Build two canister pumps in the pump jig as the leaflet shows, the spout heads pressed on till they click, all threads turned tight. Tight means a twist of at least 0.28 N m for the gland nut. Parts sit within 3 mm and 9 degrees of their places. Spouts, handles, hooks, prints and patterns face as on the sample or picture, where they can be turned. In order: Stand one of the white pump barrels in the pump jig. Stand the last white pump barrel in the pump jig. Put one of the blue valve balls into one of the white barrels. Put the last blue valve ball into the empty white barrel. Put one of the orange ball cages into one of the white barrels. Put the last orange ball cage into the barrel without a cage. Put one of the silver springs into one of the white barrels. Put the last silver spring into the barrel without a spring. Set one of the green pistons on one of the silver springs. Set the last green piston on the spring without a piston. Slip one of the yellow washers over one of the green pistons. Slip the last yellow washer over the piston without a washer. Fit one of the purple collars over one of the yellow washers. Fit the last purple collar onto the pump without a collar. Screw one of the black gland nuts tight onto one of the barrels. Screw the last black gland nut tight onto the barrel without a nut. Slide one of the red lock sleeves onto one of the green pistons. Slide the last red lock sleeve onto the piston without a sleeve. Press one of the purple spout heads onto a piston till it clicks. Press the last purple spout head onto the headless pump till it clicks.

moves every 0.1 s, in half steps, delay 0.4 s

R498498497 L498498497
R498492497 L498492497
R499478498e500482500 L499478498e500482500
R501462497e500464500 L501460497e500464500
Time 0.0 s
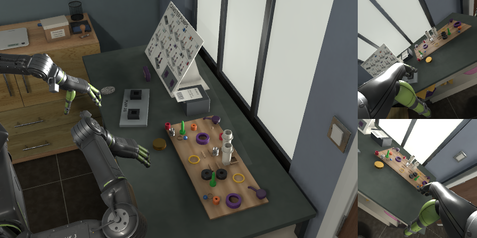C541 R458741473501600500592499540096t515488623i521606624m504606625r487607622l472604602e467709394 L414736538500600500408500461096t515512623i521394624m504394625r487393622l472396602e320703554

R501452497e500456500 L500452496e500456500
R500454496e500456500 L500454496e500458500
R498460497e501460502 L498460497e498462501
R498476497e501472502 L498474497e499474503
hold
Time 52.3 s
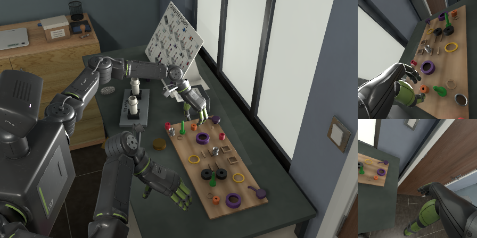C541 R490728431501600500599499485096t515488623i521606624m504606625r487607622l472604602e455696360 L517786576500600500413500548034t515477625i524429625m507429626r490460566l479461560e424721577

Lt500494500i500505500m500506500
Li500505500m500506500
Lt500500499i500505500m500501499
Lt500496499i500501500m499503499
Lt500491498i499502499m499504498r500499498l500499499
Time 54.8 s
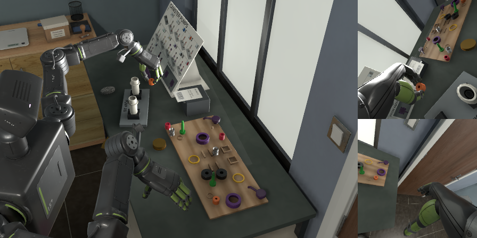C541 R490728431501600500599499485096t515488623i521606624m504606625r487607622l472604602e455696359 L471758614503599512403500525018t515470625i524437625m506437626r490459560l479460554e384714577

L472528519
L490518506
hold
Lt499493499
hold
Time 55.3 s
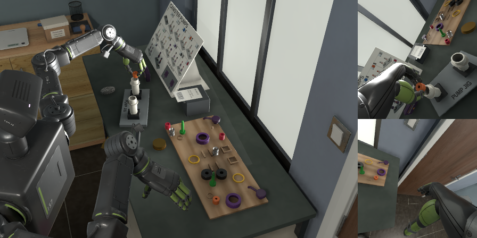C541 R490728431501600500599499485096t515488623i521606624m504606625r487607622l472604602e455697359 L452761630503599516401500516018t515470625i524437625m506437626r490459560l479460554e376716575

hold
L499500498501498502500
L499504498502498503500
L500504496
L500502493501500502500
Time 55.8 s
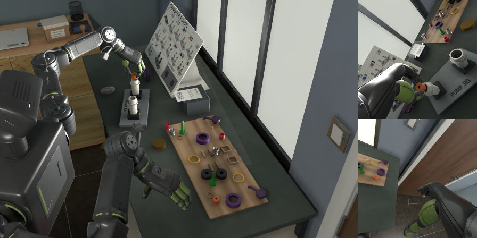C541 R490728431501600500599499485096t515488623i521606624m504606625r487607622l472604602e455696359 L452762630503599517401500516018t515470625i524437625m506437626r490459560l479460554e376717575

L498502492
L497502495498500501500
L499504503487500501500
L502506508476500503500
L503504505483500503500
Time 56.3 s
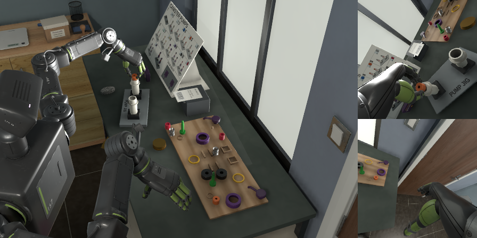C541 R490728431501600500599499485096t515488623i521606624m504606625r487607622l472604602e455696359 L452763630501598518401498515018t515470625i524437625m506437626r490459560l479460554e376716575

L500498500494500501500
hold
hold
hold
hold
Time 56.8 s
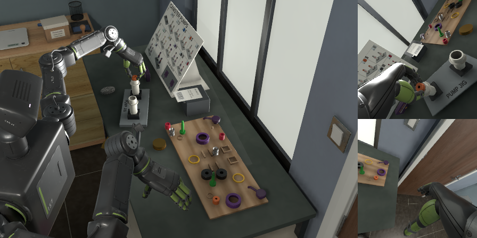C541 R490728431501600500599499485096t515488623i521606624m504606625r487607622l472604602e455696360 L452765631499600506401498516018t515470625i524437625m506437626r490459560l479460554e382717577

L499500498
L499500498
hold
hold
Lt500495498m500503499
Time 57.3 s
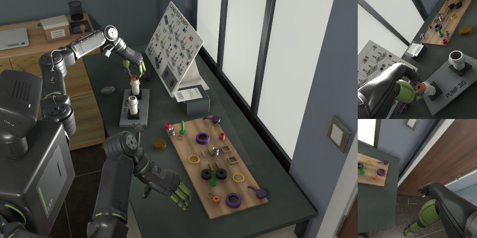C541 R490728431501600500599499485096t515488623i521606624m504606625r487607622l472604602e455697359 L452765630499600506401498515018t515470625i524437625m506437626r490459560l479460554e382717577

Lt500498500i500501500m500501500
Lt500501500i500499500m500499500
Lt500503500i500496500m500497500
Lt500505500i500494500m500495500
Lt500507499i500493500m500493499r500500502l500500502
Lt500504499i500497500m500495499r500500503l500502503
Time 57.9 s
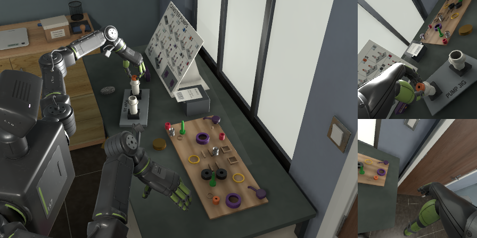C541 R490728431501600500599499485096t515488623i521606624m504606625r487607622l472604602e455697359 L452765630499600506401498515019t514471625i524437625m506437626r490459560l479460554e382717577

Li500499500r500500503
L501496494i500499500l500501503
L509486480500506500500r500500502l500500503
L518478461500512500500l501500502
L530482435500518500500r500500502l500500501
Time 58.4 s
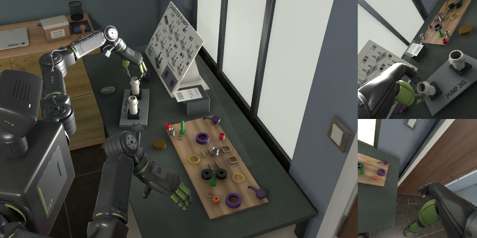C541 R490728431501600500599499485096t515488623i521606624m504606625r487607622l472604602e455696359 L452765630499600506401498515032t514477625i524430625m506430625r490459561l479460556e382717577

L541490414500522500500t501500500
L548494402498524501500r500501501
L548496402497526499500r500501501
L548500402497526499500
L547502405497526499500
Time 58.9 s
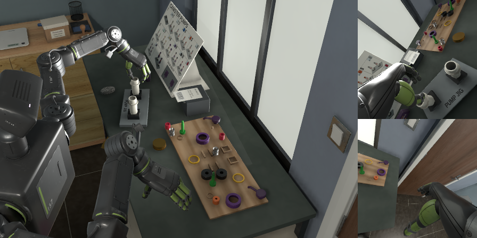C541 R490728431501600500599499485096t515488623i521606624m504606625r487607622l472604602e455696359 L456762622500600506403498523033t514477624i524429625m506429625r490459564l479461559e380716576

L548502402497526499500
L546502403500526500500
L546502403500526500500
L546504406497524499500
L547506405497524499500
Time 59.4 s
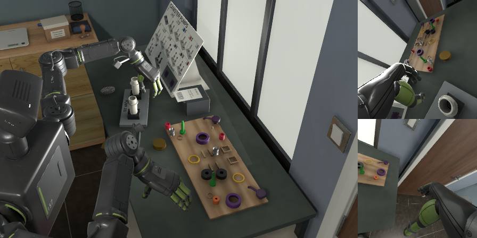C541 R490728431501600500599499485096t515488623i521606624m504606625r487607622l472604602e455696360 L470762596500600505411498546033t515477624i524429625m506429625r490460566l478461559e382716577

L546506403498526501500
L547504405500526500500
L548506402499526498500
L545506405497524499500
L545506405498524501500
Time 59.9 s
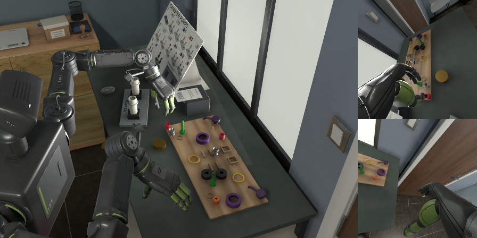C541 R490728431501600500599499485096t515488623i521606624m504606625r487607622l472604602e455696360 L484764570501600503425499566033t515477624i524429625m506429625r490460566l478461559e393716579

L546508406500526500500
L546510406499526498500
L546510403497526499500
L545510405500526500500e590508471
L545510405500526500500e592504462
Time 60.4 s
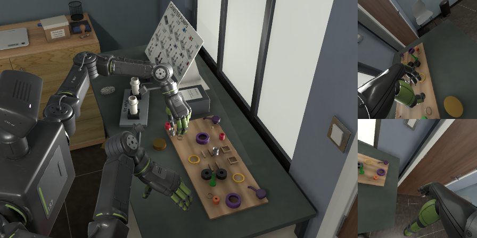C541 R490728431501600500599499485096t515488623i521606624m504606625r487607622l472604602e455696360 L498767544501600502443499582033t515477624i524429625m506429625r490460566l478461559e413718579

L546510406500524500500
L546514406500524500500
L545516405499526498500
L545516405497526499500
L544518407498524501500
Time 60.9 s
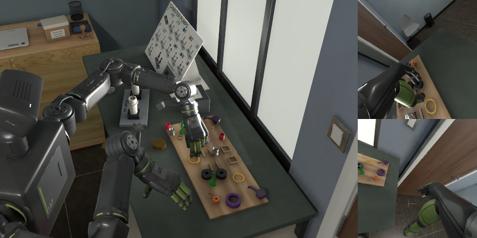C541 R490728431501600500599499485096t515488623i521606624m504606625r487607622l472604602e455696360 L513770516501600501468499595033t515477624i524429625m506429625r490460566l478461559e437721572

L541524409500524500500e574510417
L538526416500524500500e563512415
L530528437500518500500
L517528459499512498500
L506516482499506498500
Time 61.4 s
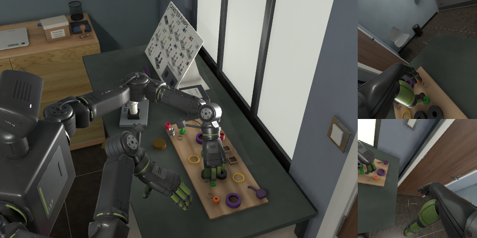C541 R490728431501600500599499485096t515488623i521606624m504606625r487607622l472604602e455696360 L526776490500600500492500600033t515477624i524429625m506429625r490460566l478461559e461725555

L500502496
hold
hold
L497518499
L494536499
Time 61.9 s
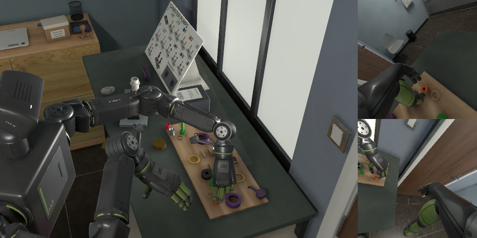C541 R490728431501600500599499485096t515488623i521606624m504606625r487607622l472604602e456696360 L533783478500600500505500600033t515477624i524429625m506429625r490460566l478461559e472729539

L494532499
L497518499t500496500i500505500m500504500
L497508499
Lt500496500i500505500m500504500
Lt500496500i500505500m500504500
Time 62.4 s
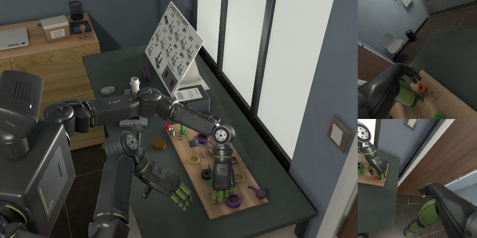C541 R490728431501600500599499485096t515488623i521606624m504606625r487607622l472604602e455696360 L532788478500600500505500600033t515477624i524429625m506429625r490460566l478461559e472731539

Li500505500m500504500
Lt500496500i500505500m500504500
Lt500501500i500505500m500505500
Lt500499500i499501500m501500500
L497496499t500494499i499502499m500501499r500500499
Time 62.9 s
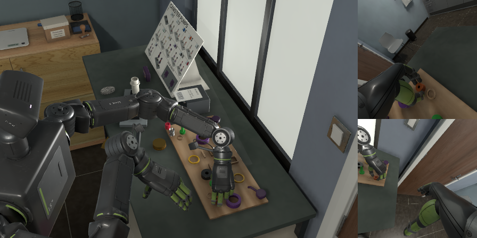C541 R490728431501600500599499485096t515488623i521606624m504606625r487607622l472604602e455696360 L532790479500600500504500600022t515472624i524436625m506435625r490460566l478461559e472732538

L493480507t501490498m500501499r500500497l501499497
L484462517501500497500t501492498
L469452540501498497500t501493498i499504499m500504499r500500497
L454450566501496497500i499505499r500500497l500500498e453470573
L446454580500494496500l500500498
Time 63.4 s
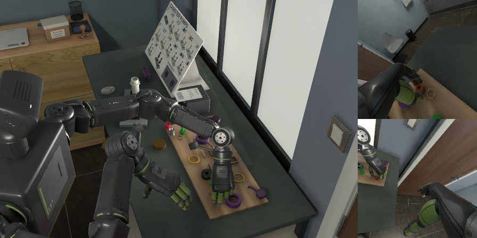C541 R490728431501600500599499485096t515488623i521606624m504606625r487607622l472604602e455696360 L532789479500600500505500600019t515471625i524439625m506437625r490460565l478461559e472732539

L441460581498494497500r500500497l500499498
L441464581499496498500
L443466582502496499500i500504499r500499498l500499498
L443470582501494497500
L441472583501494497500
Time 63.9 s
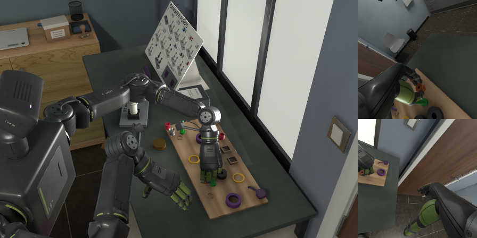C541 R490728431501600500599499485096t515488623i521606624m504606625r487607622l472604602e456696360 L522778494504600500501500600018t515470624i523439626m506437625r490460561l479460555e461726555

L439472584501496497500r499499499
L440474586499496498500
L442474585499496498500
L441476583501496497500
L441478583501494497500
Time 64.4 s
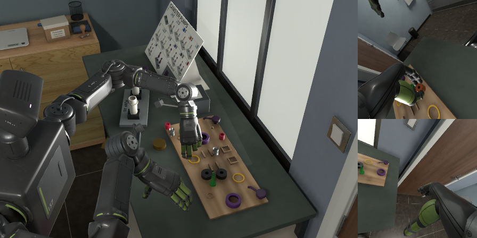C541 R490728431501600500599499485096t515488623i521606624m504606625r487607622l472604602e455696360 L505770518507600500496500600017t515470624i524439626m506437625r491459558l478459553e439722571

L439478584501494497500
L439478584501496497500e426496510
L440480586501496497500
L440482586501496497500
L440482586502494499500
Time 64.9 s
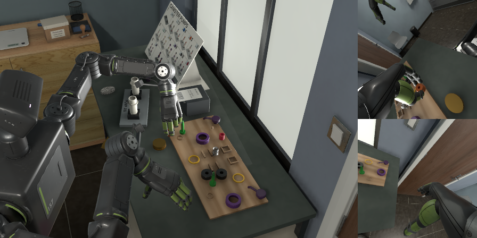C541 R490728431501600500599499485096t515488623i521606624m504606625r487607622l472604602e455696360 L489764541510599500491501600017t515470624i524439626m506437625r490458558l478459553e415718579

L441484583501494497500
L440486586502496496500
L438490587502496496500
L439492584501496497500
L439498584501494497500
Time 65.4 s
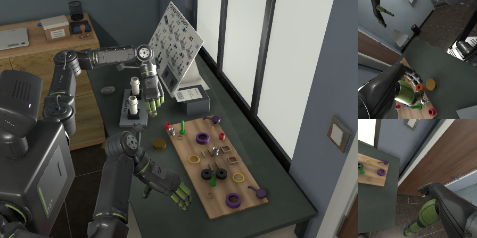C541 R490728431501600500599499485096t515488623i521606624m504606625r487607622l472604602e455696360 L473759565513599501487501599017t515470624i524439626m506437625r490458558l478459553e395716579

L445506578e481508495
L459518556502496499500
L477526531
L490516513
L498502501
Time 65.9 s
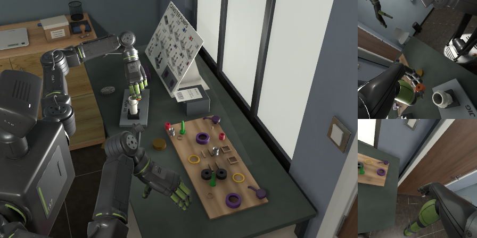C541 R490728431501600500599499485096t515488623i521606624m504606625r487607622l472604602e455696360 L458758587517599502483501598017t515470624i524439626m506437625r490458558l478459553e384716577

hold
hold
L499498498
hold
L498500497
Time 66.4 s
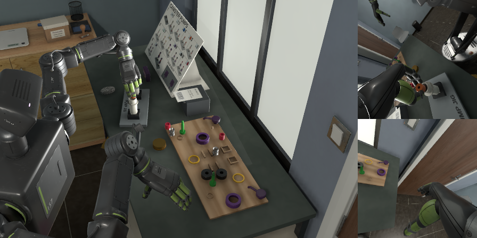C541 R490728431501600500599499485096t515488623i521606624m504606625r487607622l472604602e455696359 L452762596517598503481500598017t515470624i524439626m506437625r490458558l478459553e382717577

L498502497497500499500
L495504496494500499500
L495504496
L493504497t502493499m500504498r500499499
hold
L499502498500500507500
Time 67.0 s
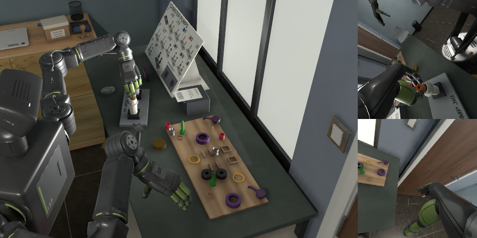C541 R490728431501600500599499485096t515488623i521606624m504606625r487607622l472604602e455696359 L451763595517598502481501598017t515470624i524439626m506437625r490458558l478459553e382717577

L506504499498500520500
L509504499496500521500
L506502499498500513500
hold
hold
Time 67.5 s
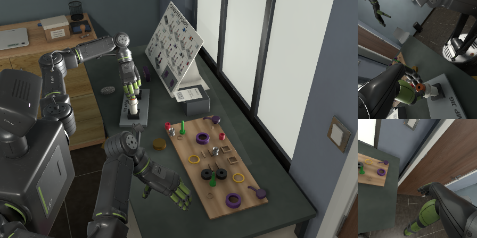C541 R490728431501600500599499485096t515488623i521606624m504606625r487607622l472604602e455696359 L451764595516599501481502598017t516471625i524439626m506438625r490458557l478459552e382717577

hold
hold
Lt500494498i499503499m500502499
Lt500498500i500501500m500501500
Lt500501500i500499500m500499500
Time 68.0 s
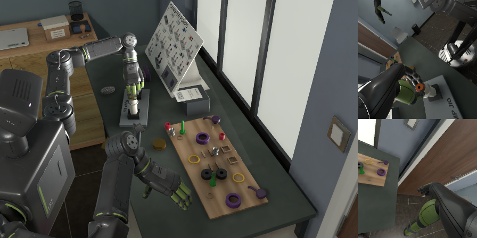C541 R490728431501600500599499485096t515488623i521606624m504606625r487607622l472604602e455696359 L452765595505600499481502598017t516471625i524439626m506438625r490458557l478459552e388716578

Lt500503500i500497500m500497500
Lt500505500i500495500m500495500
Lt500506500i500491500m500493500r500500503l500500502
Lt500503500i500494500m500496500r500500504
Lt499501500m500498500r500501504l501502505
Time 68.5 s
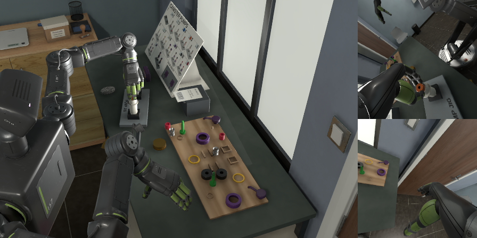C541 R490728431501600500599499485096t515488623i521606624m504606625r487607622l472604602e455696359 L452765595505600499481502598019t516472625i524438626m506437625r490458557l478459552e388716578

Lr500500503l501501504
Lr500500502l500501504
L500494496r500500502l500500502
L513486487500494500500r500500502
L534480475500486500500l501500501
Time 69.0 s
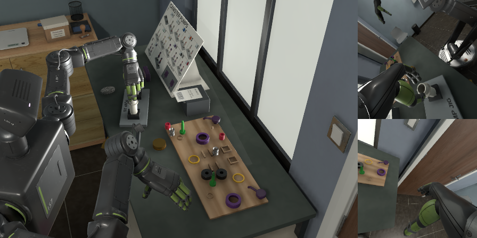C541 R490728431501600500599499485096t515488623i521606624m504606625r487607622l472604602e455696359 L452765595506600499481502598032t516477625i524430626m506430625r490458561l478460555e388716578

L558484457500476500500r500501501
L578494443500470500500r500501501
L585502436501468502500
L587506435501466502500r500501501
L586510438500466500500
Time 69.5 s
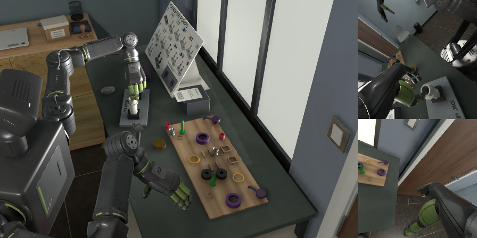C541 R490728431501600500599499485096t515488623i521606624m504606625r487607622l472604602e455696359 L455763593505600499476502597032t515477625i524430626m506430625r490458564l479461559e388716578

L586512438500466500500
L586512438500466500500
L586512438500466500500
L586514438502468499500
L586518438502468499500
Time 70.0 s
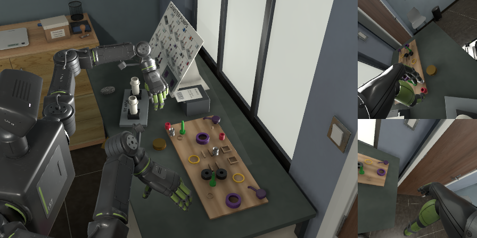C541 R490728431501600500599499485096t515488623i521606624m504606625r487607622l472604602e455696359 L479764577503600501448501585032t515477625i524430626m506430625r490460566l479461560e396716579

L586518438499466498500
L584518439499466498500
L584520439500466500500
L584522439500466500500
L581524441502466499500
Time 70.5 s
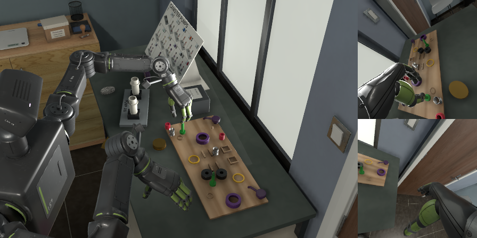C541 R490728431501600500599499485096t515488623i521606624m504606625r487607622l472604602e455696359 L503769561502600501424500565032t515477625i524430626m506430625r490460566l479461560e411717579

L575526447502468499500
L558528460502474499500
L539526471500482500500
L517514485500490500500
hold
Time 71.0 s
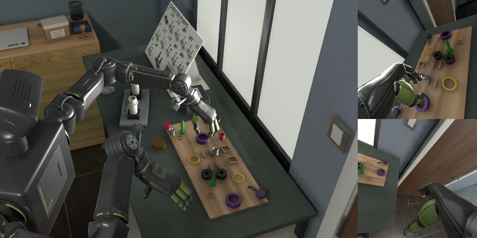C541 R490728431501600500599499485096t515488623i521606624m504606625r487607622l472604602e455696360 L527775544500600500407500538032t515477625i524430626m506430625r490460566l479461560e432722574

hold
hold
L497518499e502500499
L499536498e507506496
L499532498e507506496
